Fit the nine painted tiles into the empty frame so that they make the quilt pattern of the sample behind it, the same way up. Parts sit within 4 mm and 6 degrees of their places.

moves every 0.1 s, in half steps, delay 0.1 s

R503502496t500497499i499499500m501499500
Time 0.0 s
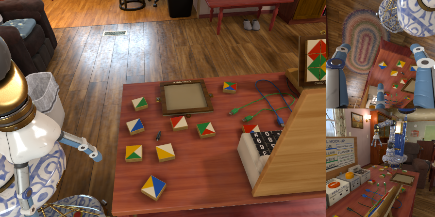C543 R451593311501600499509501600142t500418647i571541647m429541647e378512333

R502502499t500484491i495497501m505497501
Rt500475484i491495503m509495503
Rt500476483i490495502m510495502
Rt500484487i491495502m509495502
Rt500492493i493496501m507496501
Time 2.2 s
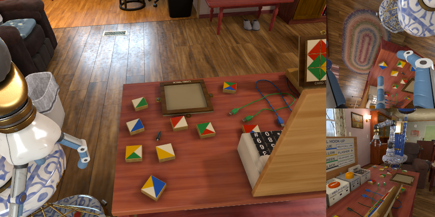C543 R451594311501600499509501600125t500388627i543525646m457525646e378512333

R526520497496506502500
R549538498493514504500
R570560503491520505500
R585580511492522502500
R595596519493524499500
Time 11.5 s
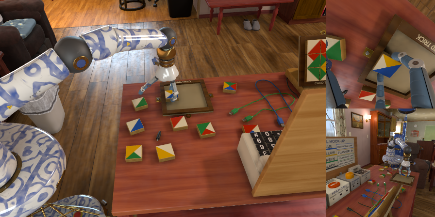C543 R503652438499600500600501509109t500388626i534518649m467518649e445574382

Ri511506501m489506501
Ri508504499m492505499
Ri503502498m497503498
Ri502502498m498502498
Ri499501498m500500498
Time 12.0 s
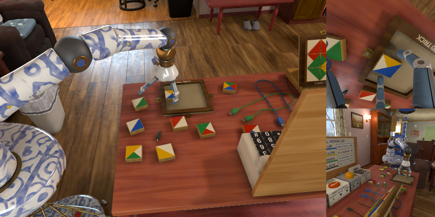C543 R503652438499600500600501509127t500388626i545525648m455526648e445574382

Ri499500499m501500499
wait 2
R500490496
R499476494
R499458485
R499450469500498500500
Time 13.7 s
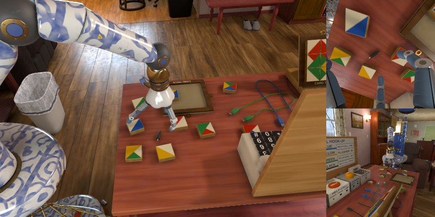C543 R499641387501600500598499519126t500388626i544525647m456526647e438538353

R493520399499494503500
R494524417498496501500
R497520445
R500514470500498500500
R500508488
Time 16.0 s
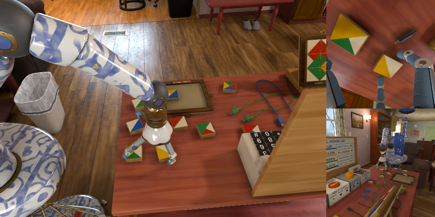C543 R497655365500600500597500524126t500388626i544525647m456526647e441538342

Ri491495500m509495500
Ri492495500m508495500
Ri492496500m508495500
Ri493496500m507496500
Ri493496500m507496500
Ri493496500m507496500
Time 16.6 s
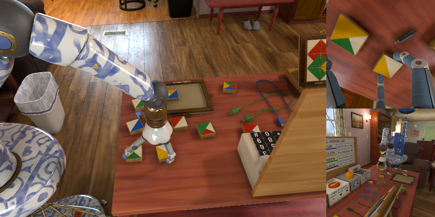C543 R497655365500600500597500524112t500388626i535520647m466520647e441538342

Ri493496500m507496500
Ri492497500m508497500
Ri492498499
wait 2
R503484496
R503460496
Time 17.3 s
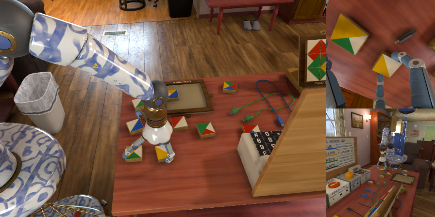C543 R497654365500600500597500524109t500388626i533517648m467517649e441538342

R504440498
R502434499
R502456499
hold
hold
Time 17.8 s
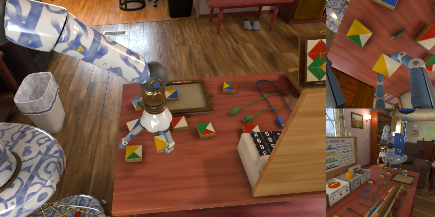C543 R497640365501600500597499524109t500388626i533517648m467517649e435532341

hold
hold
B500502500
B499504498
B498507497
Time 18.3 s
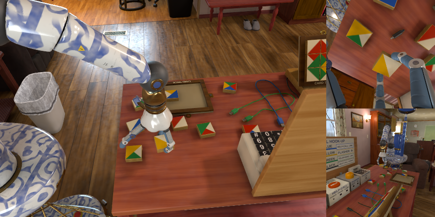C543 R497641366500600500597500524109t500388626i533517648m467517649e435532341

B497510496
B497514495
B496517494
B495520493
B495522492
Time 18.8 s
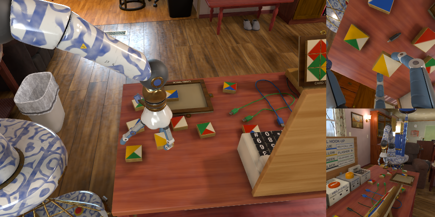C543 R497641369500600501598500522109t500388626i533517648m467517649e434532347

B493525490
B492528488
B491531487
B490533486
B490535486
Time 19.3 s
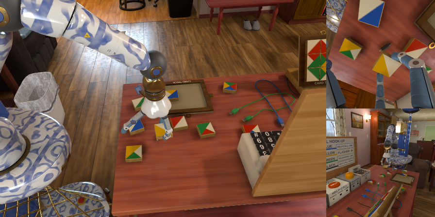C543 R496641380500600500598500518109t500388626i533517648m467517649e432532359

B490537486
B490539485
B490541484
B490542484
B489543483
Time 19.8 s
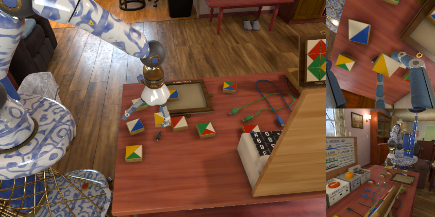C543 R495641394500600500599500513109t500388626i533517648m467517649e430532377

B489545483
B488546482
B488547482
B488547482
B489548482
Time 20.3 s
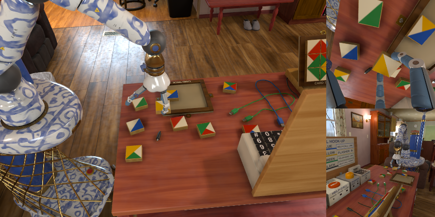C543 R495641411500600500600500506109t500388626i533517648m467517649e430532397

B488548482
B488547482
B488547482
B489547482
B489546482
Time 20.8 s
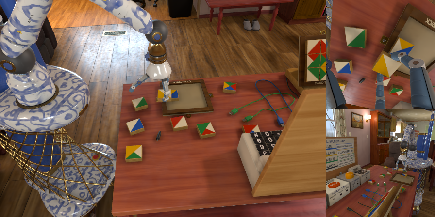C543 R497641428500600500600500499109t500388626i533517648m467517649e430532419

B489545483
B488544483
B489543484
B490542484
B490540485
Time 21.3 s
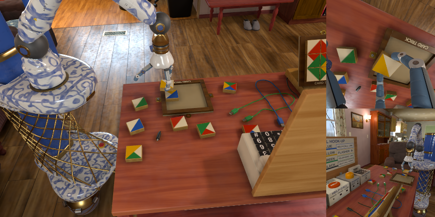C543 R500641444500600500600500493109t500388626i533517648m467517649e433532439

B490537485
B491535486
B492534487
B492532488
B492529489
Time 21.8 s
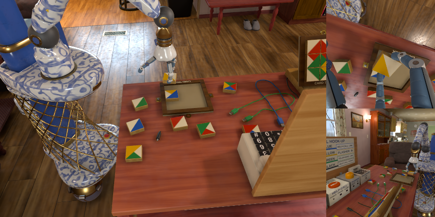C543 R503641456500600500599500488109t500388626i533517648m467517649e435532456

B493526490
B494523491
B495521492
B496518493
B496515494
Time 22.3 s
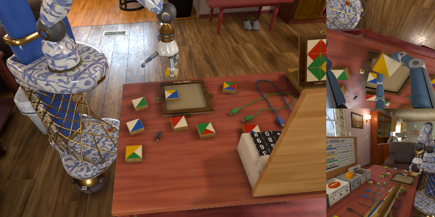C543 R505641465500600500599500484109t500388626i533517648m467517649e438532467

B497512495
B497509497
B498506498
hold
B500503496
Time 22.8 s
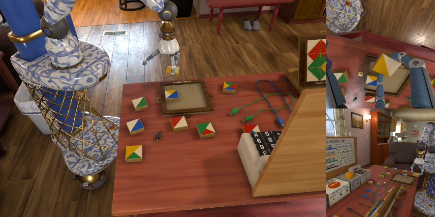C543 R506641468500600500599500483109t500388626i533517648m467517649e439532472

B501507488
B502514478
B502521468
B502527458
B503532450
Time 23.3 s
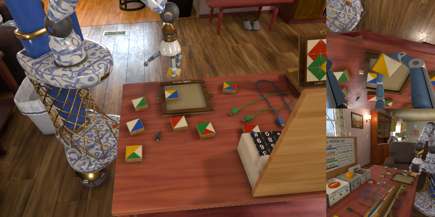C543 R508641464500600500597500475109t500388626i533517648m467517649e441532473

B504536442
B505540435
B506544430
B506548425
B506550422
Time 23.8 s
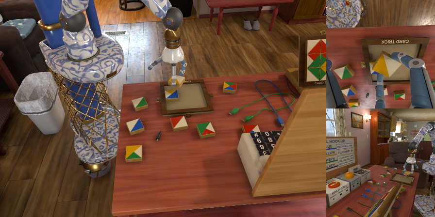C543 R511641449500600500588500453109t500388626i533517648m467517649e448532474

B507550420
B507551419
B507550420
B506549422
B506547426
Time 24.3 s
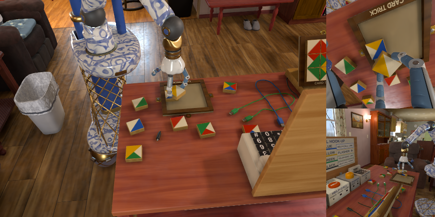C543 R510641431500600500570500429109t500388626i533517648m467517649e457532473

B505544430
B505540436
B504536443
B503532450
B503526459
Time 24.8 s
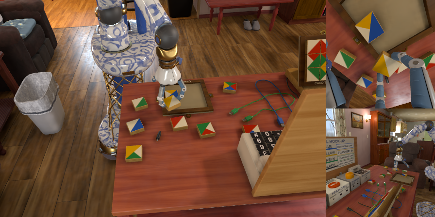C543 R505641417500600500551500414109t500388626i533517648m467517649e464532470

B502520469
B501514478
B500507488
hold
hold
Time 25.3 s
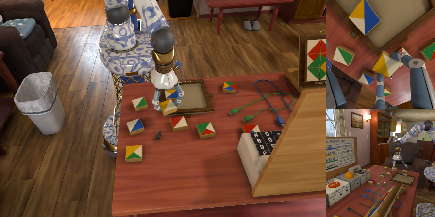C543 R502641412500600500543500410109t500388626i533517648m467517649e467532469

hold
hold
hold
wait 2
R501500502500496500500
R502500508500482500500
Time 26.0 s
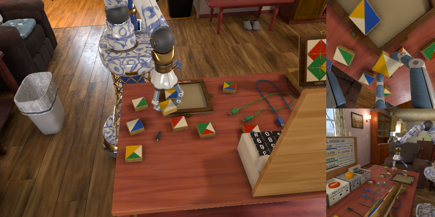C543 R502641412500600500544500410109t500388626i533517648m467517649e467532469

R501498515500466500500
R503498523500444500500
R506500531500426500500
R507500537502416499500
R508498539502412499500
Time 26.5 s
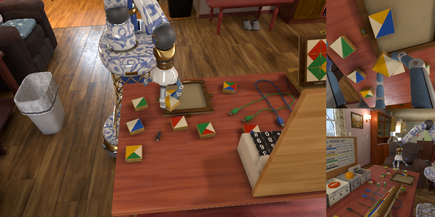C543 R503641418500600500581500441109t500388626i533517648m467517649e464530470

R508498539500410500500
R507500537500412500500
R507500537500412500500
R507498537502410499500
R506498540502410499500
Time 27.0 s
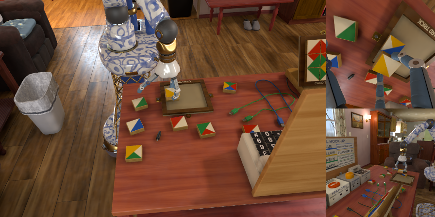C543 R505641428500600499598500520108t500388626i533517648m467517649e460528472

R506500540500412500500
R508500539500412500500
R507500537502410499500
R507504537502410499500
R507508537500412500500
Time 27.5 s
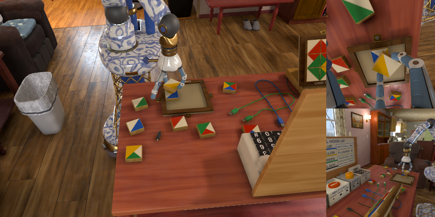C543 R507641439500600500550500587108t500388626i533517648m467517649e455526473

R506516533500422500500
R505520529502434499500
R503518519502456499500
R501510511500478500500
R500504504500492500500
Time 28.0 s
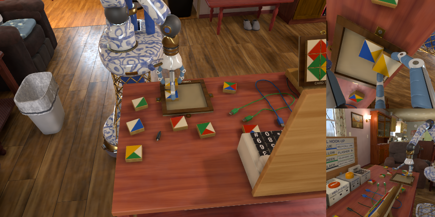C543 R508645446500600500493500600108t500388626i533517648m467517649e453528470

hold
R500500500500500500500
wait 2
R497500504499500498500
R498502508
R498506508499500498500
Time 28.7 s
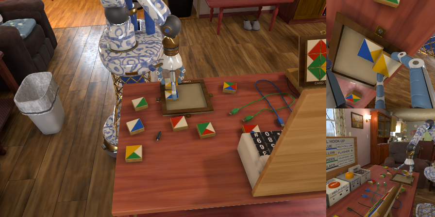C543 R508646447501600500491500600108t500388626i533517648m467517649e453528470

R499510503
R498510501
R500508500
R500508500
R500510496
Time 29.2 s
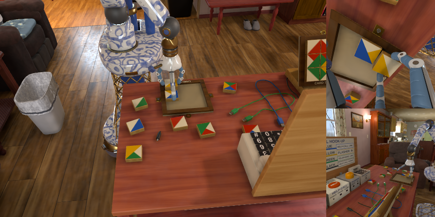C543 R508648448501600500491501600108t500388626i533517648m467517649e454528470

R500510496
R501510497
R500508500
R497506499
R496506500
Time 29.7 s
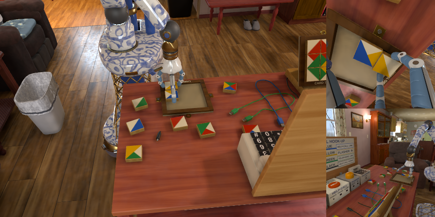C543 R508651447501600500491501600108t500388626i533517648m467517649e455530468

R496504500
R498502501
R498500501
hold
hold
hold
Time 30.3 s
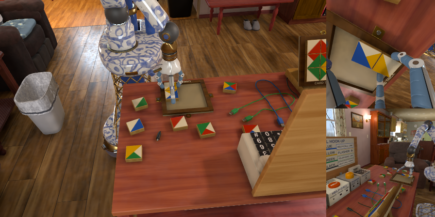C543 R507652447501600500491501600108t500388626i533517648m466517649e455530468

hold
R500498500
R501496502
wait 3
Ri509505501m491505501
Ri510506501m490506501
Ri510506501m489506501
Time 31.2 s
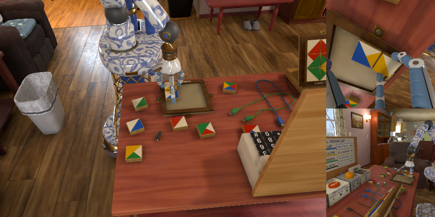C543 R508651447501600500491501600110t500388626i534518648m466517649e455530468

Ri507505499m494504499
Ri503503498m497503498
Rm498503498
Rm499502498
Ri500501499m500501499
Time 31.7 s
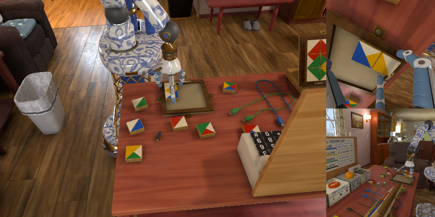C543 R508651447501600500491501600126t500388626i544524648m456524648e455530468

Rm501500499
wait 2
R500488500
R501474497500502500500
R505458488500510500500
R512448473500520500500
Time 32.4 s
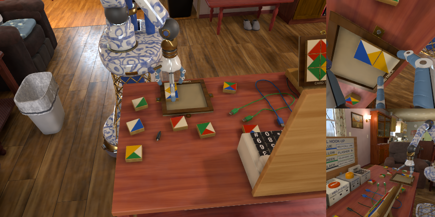C543 R508648447501600499492501600126t500388626i544525647m456525647e454529470

R525462445501538502500
R538484420501556502500
R548498404501570502500
R550500395500576500500
R551500393498576501500
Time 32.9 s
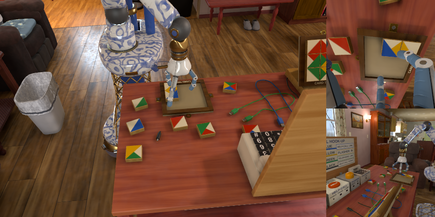C543 R517641428500600501539499592126t500388626i544525647m456525647e458532465

R551502393498576501500
R552506394498576501500
R550512395497576499500
R546520404496570500500
R538524420496558500500
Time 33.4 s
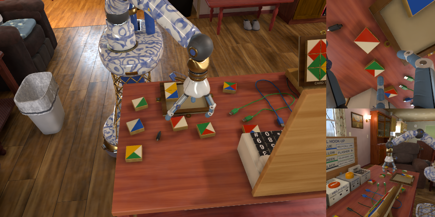C543 R530642400500600501589499545126t500388626i544525647m456525647e474551454

R526520447497538499500
R512512473497520499500
R505504488
hold
hold
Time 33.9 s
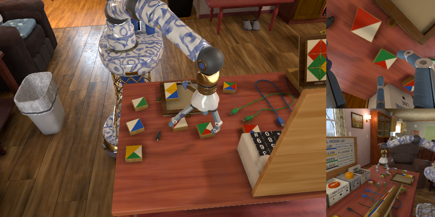C543 R535646390500600500598500521126t500388626i544525647m456525647e483566450

hold
R497510499
R495522498500502500500
R496530500
R497532499
R499526498
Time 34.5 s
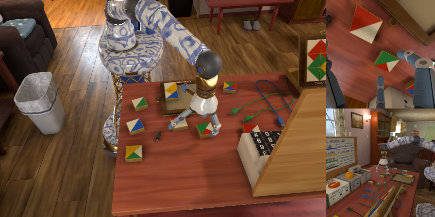C543 R534650390500600500598500521126t500388626i544525647m456525647e482567449

R500518500
hold
hold
hold
Ri492495500m508496500
R500500500
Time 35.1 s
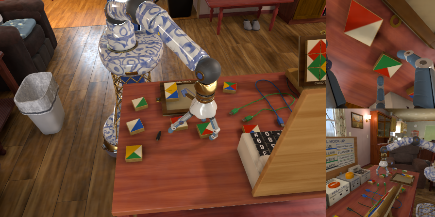C543 R534654390500600500598500521126t500388626i544525647m456525647e483569448

hold
Ri493496501m507496501
Ri493496501m507496501
Ri493496500m507496500
Ri492496499m508495499
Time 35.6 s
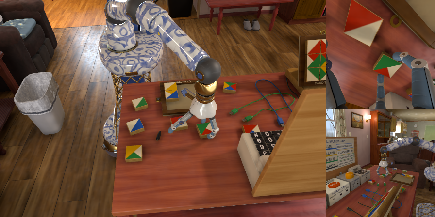C543 R534654390500600500598500521111t500388626i534520648m466520648e483569448

Ri492497499m508496499
hold
Rm508499499
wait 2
R500488500
R500472500
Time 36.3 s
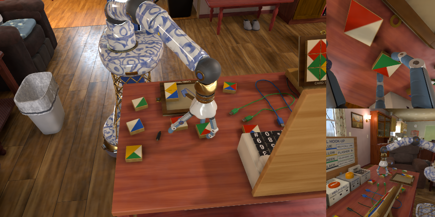C543 R534654389500600500598500521109t500388626i533517648m467517648e483569448

R500450500
R499438503
R498450522
R498472542501502502500
R496488568501506502500
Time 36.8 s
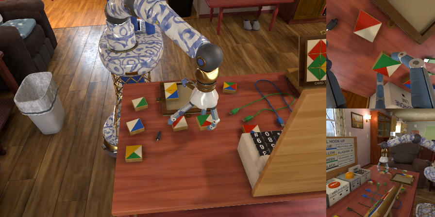C543 R534643391500600500598500521108t500388626i534517648m467517648e481562451

R495496591500508500500
R493498604502508499500
R493498609502508499500
R493502609503506501500
R493506609501506502500
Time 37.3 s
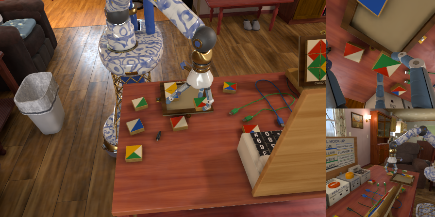C543 R533641415500600499599500514108t500388626i534517648m467517648e476543462

R493514597501506502500
R497520582503506501500
R497516554
R499510528502502499500
R499504510
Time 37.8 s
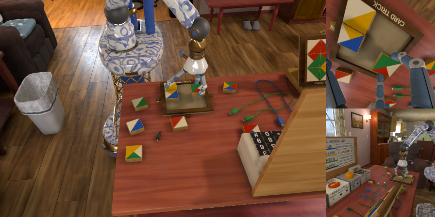C543 R532645437500600500600500509108t500388626i534517648m467517648e476534472

hold
hold
hold
R502500499
R504502500
R504506498
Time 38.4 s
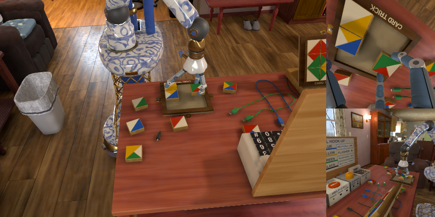C543 R532646440500600500600500509108t500388626i534517648m467517648e476533472

R502510499
R500510500
R498510501
R498510501
R500510500
